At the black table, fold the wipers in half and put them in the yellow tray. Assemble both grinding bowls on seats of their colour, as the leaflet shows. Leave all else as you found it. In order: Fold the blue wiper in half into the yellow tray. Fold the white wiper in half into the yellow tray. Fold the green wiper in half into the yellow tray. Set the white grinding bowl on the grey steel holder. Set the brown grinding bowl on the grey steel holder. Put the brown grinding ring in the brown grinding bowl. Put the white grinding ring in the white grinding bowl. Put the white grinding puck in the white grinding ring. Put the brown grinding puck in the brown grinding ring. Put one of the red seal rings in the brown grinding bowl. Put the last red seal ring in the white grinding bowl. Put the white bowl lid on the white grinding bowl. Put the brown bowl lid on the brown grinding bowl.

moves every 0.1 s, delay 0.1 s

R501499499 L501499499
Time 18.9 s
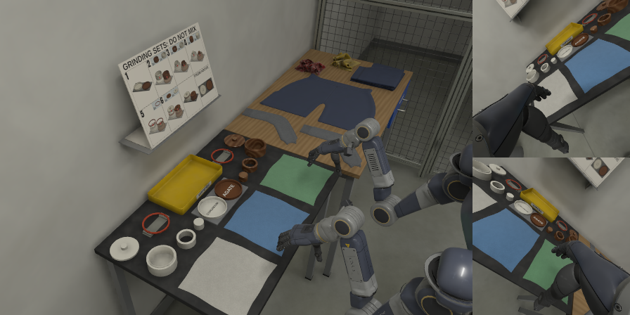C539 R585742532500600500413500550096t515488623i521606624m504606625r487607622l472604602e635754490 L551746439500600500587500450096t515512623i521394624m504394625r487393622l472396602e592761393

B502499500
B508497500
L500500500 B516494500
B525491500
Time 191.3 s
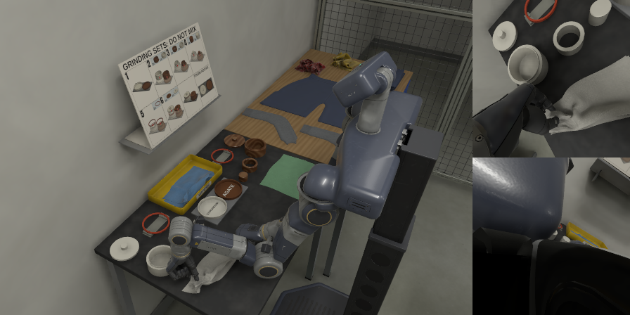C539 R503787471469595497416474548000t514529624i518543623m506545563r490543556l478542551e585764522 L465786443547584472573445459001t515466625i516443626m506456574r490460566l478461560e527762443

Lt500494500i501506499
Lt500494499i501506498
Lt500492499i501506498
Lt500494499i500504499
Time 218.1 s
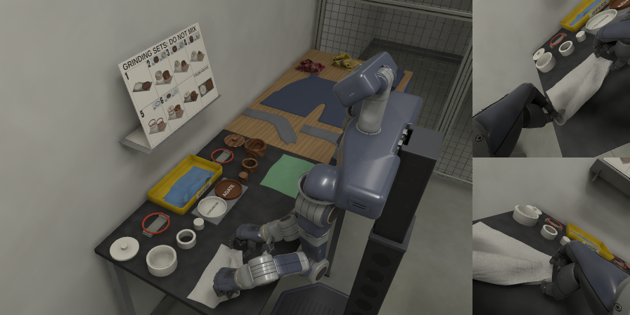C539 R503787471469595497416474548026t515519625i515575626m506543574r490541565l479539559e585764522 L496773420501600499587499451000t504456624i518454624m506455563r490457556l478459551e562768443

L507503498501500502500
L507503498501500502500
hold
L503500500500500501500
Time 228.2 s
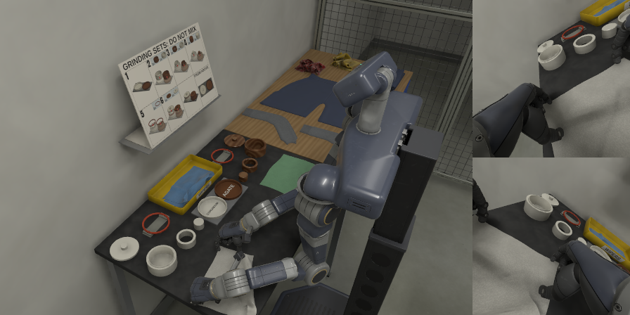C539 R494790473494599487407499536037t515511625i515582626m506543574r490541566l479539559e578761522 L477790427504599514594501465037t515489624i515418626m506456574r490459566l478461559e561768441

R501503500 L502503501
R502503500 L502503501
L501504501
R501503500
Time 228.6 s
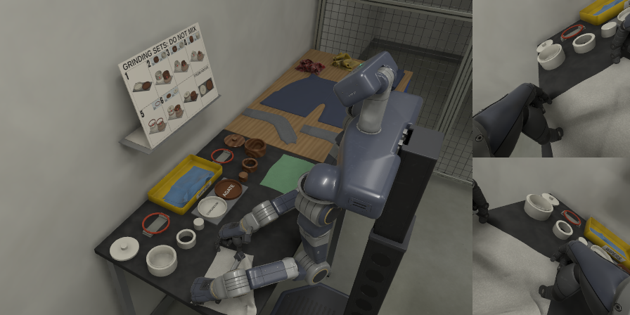C539 R494791473494599487407499536037t515511624i515582626m506543574r490541566l479539559e578761522 L478791427504599513594501465037t515489624i515418626m506456574r490459566l478461559e562768441

L501503500
hold
hold
Li500499499
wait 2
Rt500506500i500496500 Lt500495500i500505500
hold
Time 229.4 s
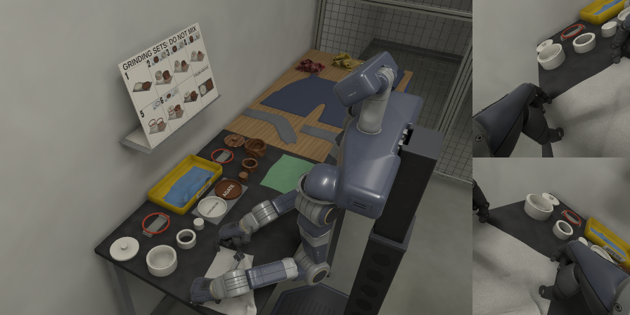C539 R494791473494599487407499536038t515511624i515582626m506543574r490541566l479539559e577761522 L477791427504599513594501465038t515489624i515417625m506456574r490459566l478461559e561768441

Ri500495500 Lt500495500i500505500
Ri500495500 Li500505500
Ri500495500 Lt500495500i500505500
Rt501500500i500494500 Lt500500501
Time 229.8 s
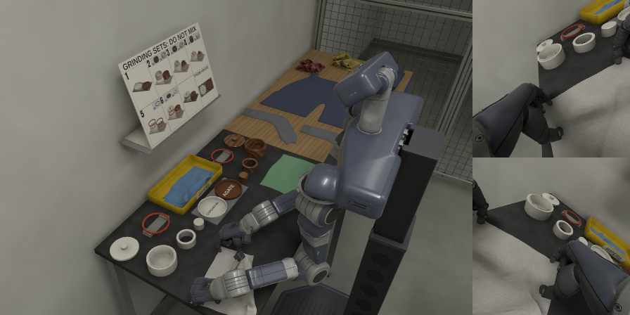C539 R494791472494599487407499536034t514512624i515578626m506543574r490541566l479539559e578761522 L478791427504599513594501465033t515488624i515423625m506456574r490459566l478461559e561768441

Ri500494500 Li500504500
Ri500493500 Li500504500
Ri500492499 L501503501t500499500i500504501
Ri500491499 Li500504500
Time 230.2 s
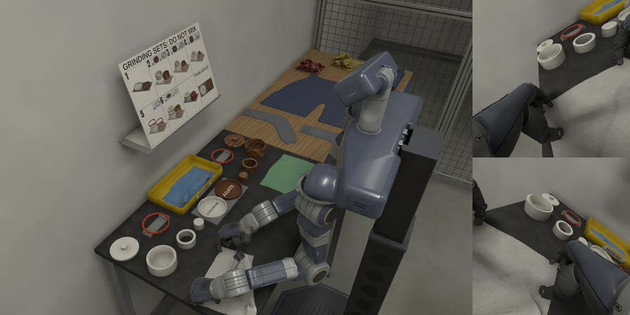C539 R494791473493599487407499536034t515510624i515574626m506543574r490541566l479539559e578761522 L477791427504599513594501465032t515489625i515428625m506456574r490459566l478461559e561768441

R502504500 Li500505500
Ri500494500 Li500506500
Ri500495500 Lt500499500i500505500
Ri501494500 Li501507500
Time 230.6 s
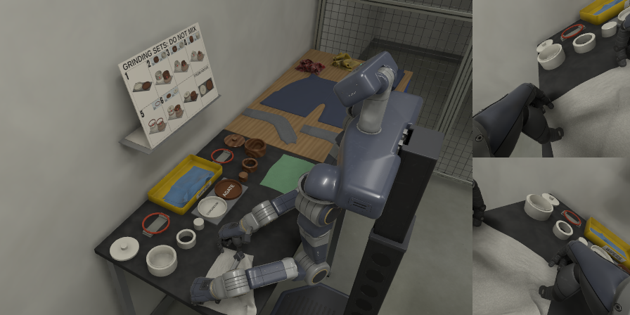C539 R494791473494599487407499536030t515510624i515567626m506543574r490541566l479539559e577761522 L477791427504599513594501465030t515489625i515432626m507456574r490459566l478461559e561768441

Ri501492500 Li501508500
R503504500t501503500i501496499 Li501506499
Rt500509500i501491498 Lt500492500i501509498
Rt500513499i502486496m500500497r500500497l500500497 L503503500t501487499i502513496m500500497r500500497l501500498
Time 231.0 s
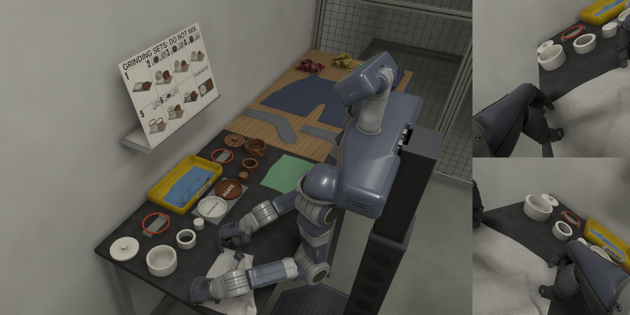C539 R493791473493599487407498536028t515511624i515565626m506543574r490541566l479539559e578761522 L477790427503599513594502465029t515490625i515435626m507456574r490459566l478461559e562768441

Rt500514499i502486496l501500497 Lt501485498i502512496
Rt501513498m500500497r500500497 Lm500500497r500500497l501499497
Rt501512499i501496499m500500497r500500497l501501498 Lt500489499m500500497r500500497
Rm500500497l500500498 L499503502t500491499i500502500m500500497l500500498
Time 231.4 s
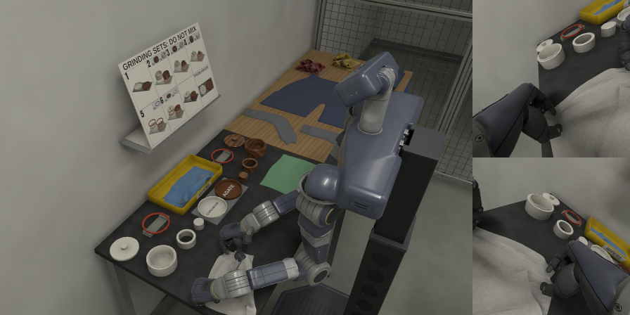C539 R494791472494599487407499536014t515518624i517550622m507543570r490540562l479539556e578761522 L478791427504599513594501465014t516481624i517449622m507456571r490459563l479460556e562768441

R499503502t501511499m500500497r500500497l500500498 Lm500500497r500500497l500500498
Rt501512499i500497500m500500497r500500497l500500498 Lt500490499i500502500m500500497l500500498
Rt501512498m500500497l500501498 Lt500490499i500503500m500500497r499500497l500499498
Rt500512498i500496499m500500497r500501498l500501498 Lm500500497l500499498
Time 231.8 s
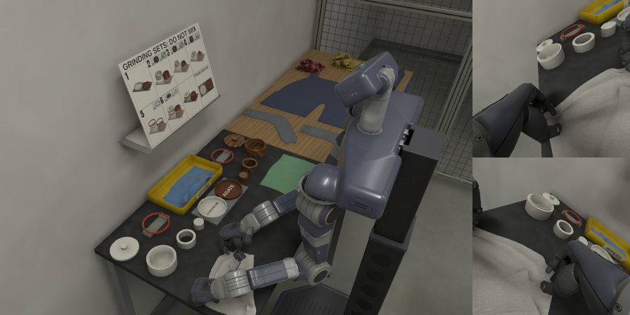C539 R494791472494599487407499536012t515520624i517548623m507544566r490540559l479540553e578761522 L478791427504599513594501465012t515481624i517451622m507456567r491459559l479460554e562768441

Rt500511498i500495499 L499503501500500501500t500489499i500503500m500500497r500499498l500499498
Ri501496499m500501498r500501498l500501499 Lt501488499m500499498r500499498l500499498
Rt500509498r499501499l500501499 Lt500487498i500503499
R499503501t500509499i501496499m500501499 L498503502m500499499r500499499
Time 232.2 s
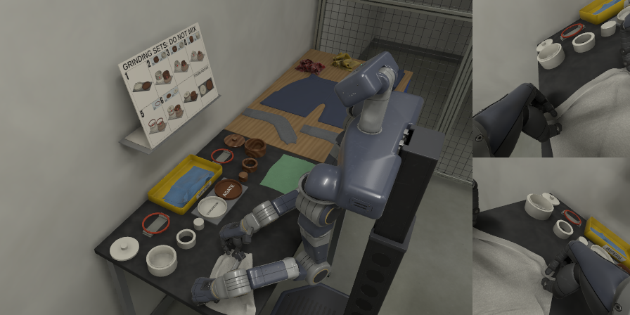C539 R494791472494599487407499536004t516526624i518545623m507544563r490541557l478541552e578761522 L478791427504599513594501465010t515480624i518454622m507455563r490459557l478458551e562768441

Rr500501499 L498502502t500487498i500502500r500498499
Ri500496499
R500504501t500510498i500495498r500501499 L499502501i500502500
L500503501t501492499i501503500
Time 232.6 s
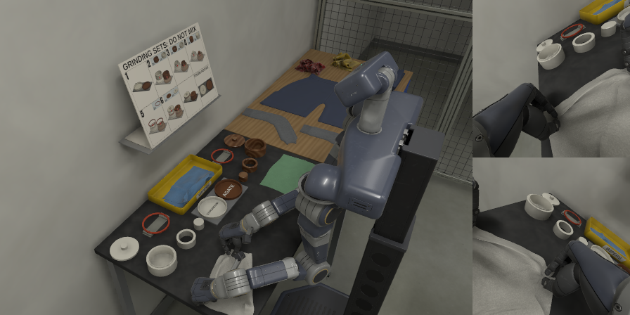C539 R494791472494599487407499536004t515526624i518544623m507545563r490542556l478542551e578761522 L478791427504599513594501465003t515473624i518456622m507455563r490457556l478458551e562768441

Rt500513497i501494497 Lt501491498i501503499
R500503502 L499503501t501490498i501504498
R499503502 Lt501488498i501505498
Li500504499
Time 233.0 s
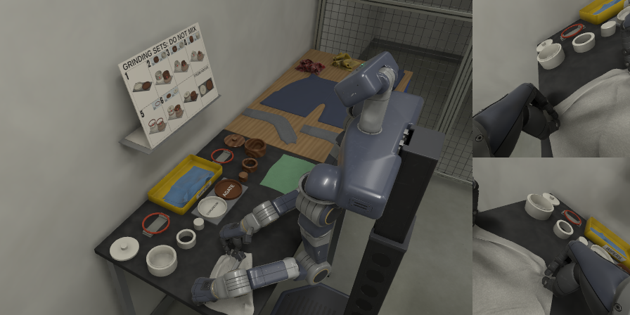C539 R494791472494599487407499536001t515528624i518543622m507545563r490543556l478542551e578761522 L478791427504599513594501465000t515472624i519459621m507455563r490457556l478458551e562768442

R499504502
hold
Lt501488498
L498503501
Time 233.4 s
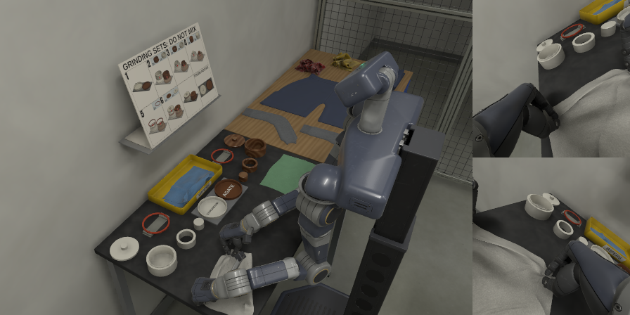C539 R494791472494599487407499536001t515528624i518543622m507545563r490543556l478542551e578761522 L478791427504599513594501465000t515471624i519460621m507455563r490457556l478458551e562768441

hold
R499503502 Lt500488497
L499503501
hold
R499504502
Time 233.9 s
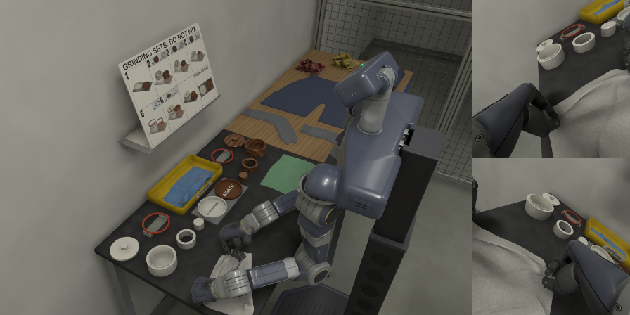C539 R494791472494599487407499536001t515528624i518543622m507545563r490543556l478542551e578761522 L478791427504599513594501465000t515470625i519460622m507455563r490457556l478458551e562768441

hold
hold
R499503502
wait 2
R500501502 L498501501
R500499502 L498498501
R500495501 L499495501t501489497
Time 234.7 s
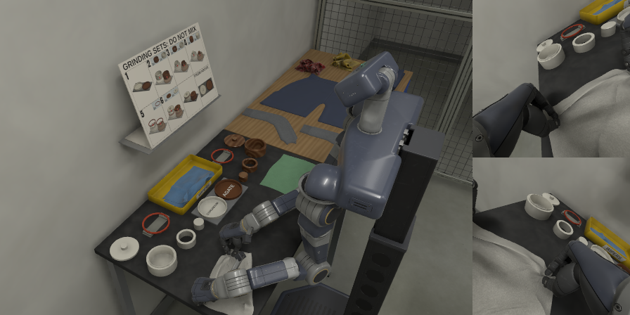C539 R494791472494599487407499536000t515528624i518543622m507545563r490543556l478542551e578761522 L478791427504599513594501465000t515469624i518459622m507455563r490457556l478458551e562768441

R501491501 L501491501501500501500
R502489500t500507499i500497499 L502488501
R502488500501500501500t500504500i500499500m500500501r500500502l501500501 L502488501500500501500
R501492500m500499503r500499503l501499502 L501493501500500501500
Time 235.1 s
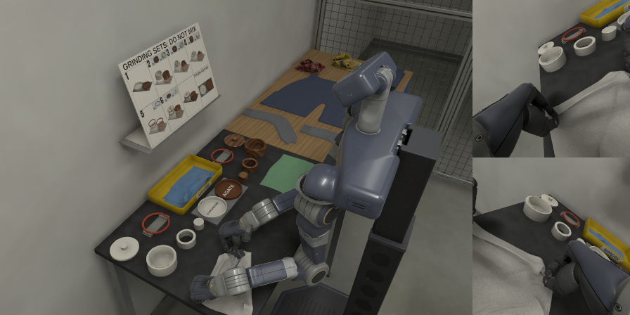C539 R494788473494599487407499536000t515530624i518544623m507545563r490543556l478542551e577761522 L477787428503599514594502465000t514468624i518458622m507455563r490457556l478458551e561768441

Rt500505499r500499503l501499503
R501500500m500500503
R501499500m500500502r500500501 L501499500t501492498i500499500
Rt501505499 Lt501497499i499495502m500501501r500500501l500500501
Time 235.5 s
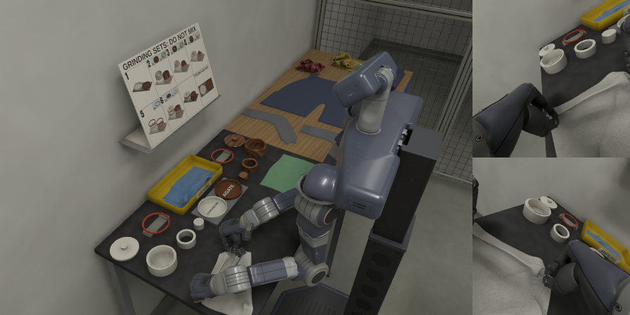C539 R494786473493599488407498536000t515530624i518545624m507544566r490542559l479541554e576761521 L477786428502599514594503465000t514468624i518458622m507455563r490457556l478458551e561768441

Rr500500501 Lm500501503r500501502l501501502
Lm500501504r500501503l501501503
Lt501496499i501503499r500501503
Lt501492498i501507497m499500500r499500500l500500501
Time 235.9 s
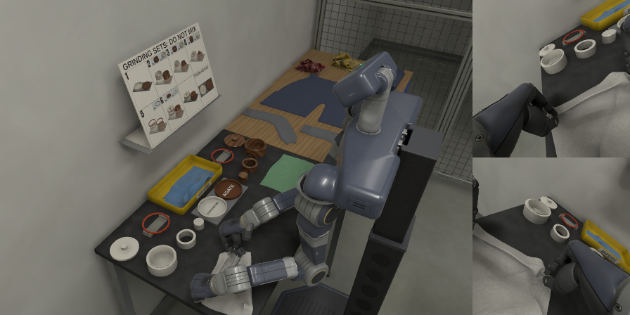C539 R494786472493599488407498536000t515530624i518545624m507544567r490542560l479541554e576761521 L477786428502599514594503465000t515466623i517453624m507456565r490458558l479459553e561768440

Lm500500498l500499499
Lt501499500i499500500r500499498
Lt501500500i500499500m500500501r501500500l501500500
Lr500501501l501501501
Lt500497501i499497501m500501509r500502508l500502507
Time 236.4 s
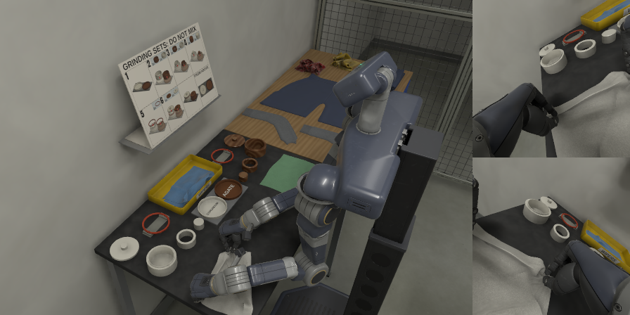C539 R494786472493599488407498536000t515530624i518545624m507544567r490542560l479541554e576761521 L477786428502599514594503465000t515465623i517453624m506456565r490457558l478459553e561768440

hold
Lt500495500m500500506
Lt501494500
Lt501494500
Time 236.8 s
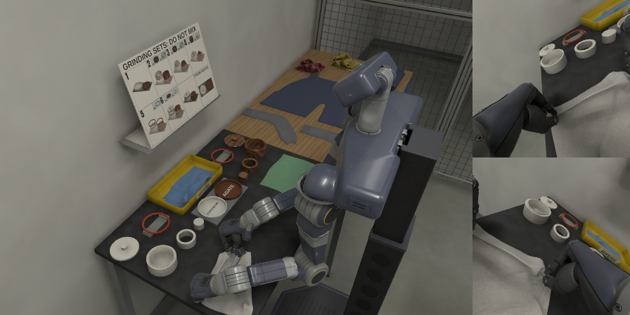C539 R494786472493599488407498536000t515530624i518545624m507544567r490542560l479541554e576761521 L477786428502599514594503465000t514463625i517450625m506457574r490459565l478461559e561768440

Lt500498499i500502499
Lt501495498i501506498m500500498r500500499l501500499
Lt501495498i501506498m500500497r500500497l501500498
Lm500500497l501500497
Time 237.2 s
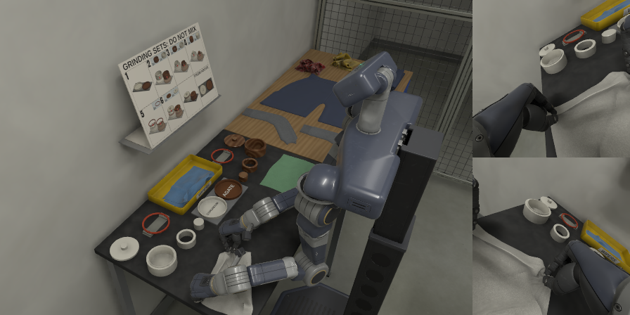C539 R494786472493599488407498536000t515530624i518545624m507544567r490542560l479541554e576761521 L477786428502599514594503465000t515461624i517449625m506456574r490459565l478461559e561768440

Lm500500497r500500497
Lm500500497l500500498
Lr500499498l500499498
hold
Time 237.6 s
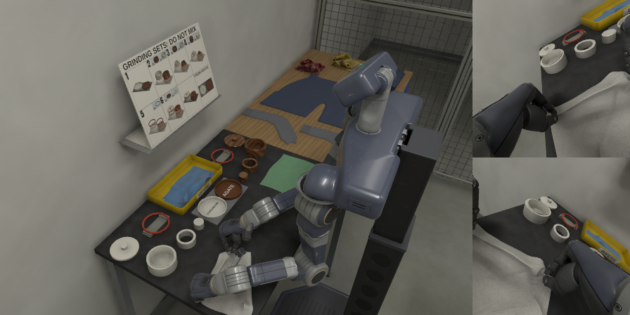C539 R494786472493599488407498536000t515530624i518545624m507544567r490542560l479541554e576761521 L477786428502599514594503465000t515461624i517450625m506456569r490459562l479460556e561768440

Li501504499
Lt501496499
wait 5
Li500503499
hold
Li501503499
Lt500496498
R502497501 L502497501
R502494500500500501500 L502494501t500497499i500500499m500500501r500500501l500501501
R502492500 L502492500500500501500t501496499i500501500
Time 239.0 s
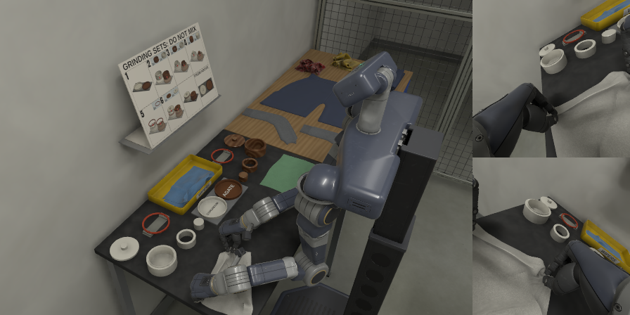C539 R494785473493599488407498536000t515530624i518545624m507544567r490542560l479541554e576761521 L477785428503599514594503465000t514462624i518451625m506456569r490459561l479459555e561768440

R502491500500500501500 L502490500
R502489500 L502489500501500501500
R502488500500500501500 L502489500i500502499
R502490500501500501500 L502490500500500501500t500496499m500500499r500500499l500500499
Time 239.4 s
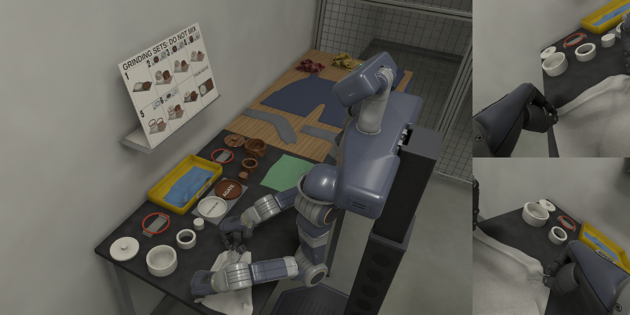C539 R494782472492599488407497536000t515530624i518545624m507544567r490542560l479541554e576760521 L478782428501599514594504465000t515461624i518449625m506456569r490459562l478460556e560768440

R502491500501499501500 L502491500
R502493499 L501493500
R502495500500500501500 L501495500l501499500
hold
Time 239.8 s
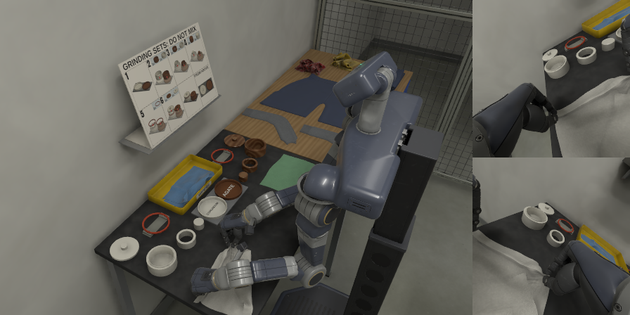C539 R494778472491599489407495535000t515530624i518545624m507544567r490542560l479541554e575760521 L478778428500599514594505465000t514460624i517449625m506456569r490459561l478460555e558769439

hold
hold
hold
R501499500
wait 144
L501499501500501500500t500499499i500501500
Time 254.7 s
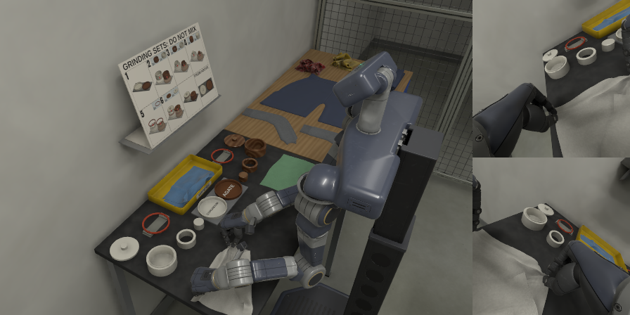C539 R494777472490599489407495535000t515530624i518545624m507544567r490542560l479541554e575760521 L478778428501599514594505465000t514460624i517449625m506456569r490459561l479460555e558769439

L500500501500502500500t500511501i499488502m500500502r500500502l500501501
L499501501500502500500t500527501i498471502m500500504l500501503
L499502501500502499500t500532500i498470500m500500505l500501504
L499502502500503499500i499474498r499500502
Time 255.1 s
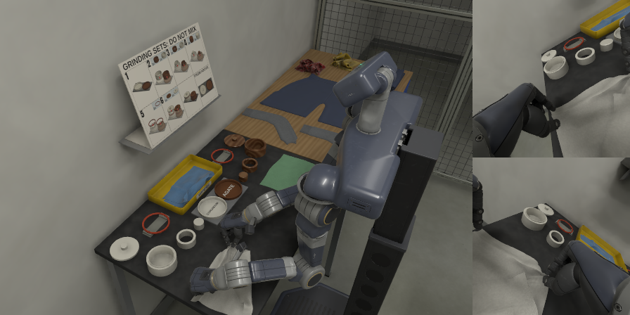C539 R494777472490599489407495535000t515530624i518545624m507544567r490542560l479541554e575760521 L477778428501599515593504463019t514478625i516432629m506457572r490459563l479461557e557769438

L498503502499503499500t500510499i499486497m500500502
L498503501499502499500i500494498r500500502
L499503501500502499500
L499503501500502500500
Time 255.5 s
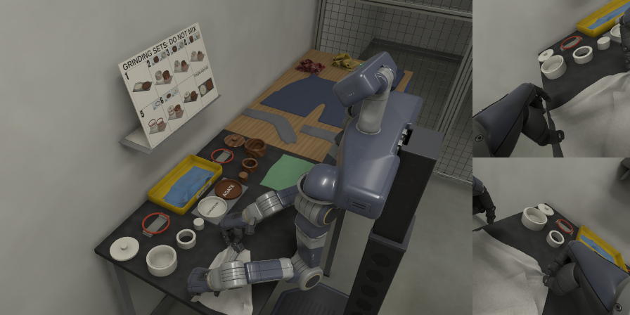C539 R494777472490599489407495535000t515530624i518545624m507544567r490542560l479541554e575760521 L476780428504599514591502459044t514494624i515413626m506457574r490459565l479461559e556768437

L499504501499502500500i500501500r500501501
L500504501
L500504501500501499500t501499500
L500504501500501499500
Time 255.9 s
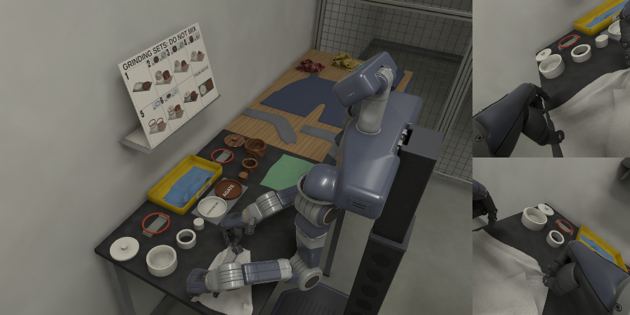C539 R494777472490599489407495535000t515530624i518545624m507544567r490542560l479541554e575760521 L475782429505599513590501457044t515494624i515413626m506457574r490460566l479461559e555768437

L500504501
L500505501500501500500
L501506501
L501506501
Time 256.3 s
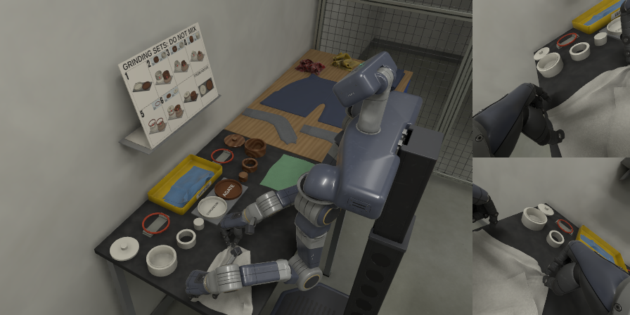C539 R494777472490599489407495535000t515530624i518545624m507544567r490542560l479541554e575760521 L475784429506599513589500455043t515493624i515413626m506457574r490460566l479461559e555768437

L500506501499500499500
L500506501
L500506501
L501506501500501500500
